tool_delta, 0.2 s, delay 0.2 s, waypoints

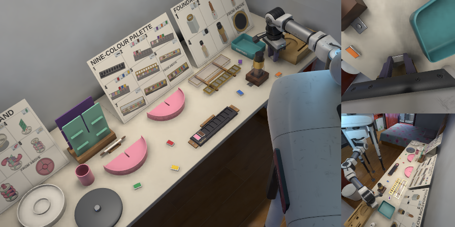R 355 1113 1265, 7 100 3, -41 0 91, 29. Base. Camera 1909, -8 75 65, 99 11 0

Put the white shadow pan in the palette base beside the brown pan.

R499500493500500501492 B500500500
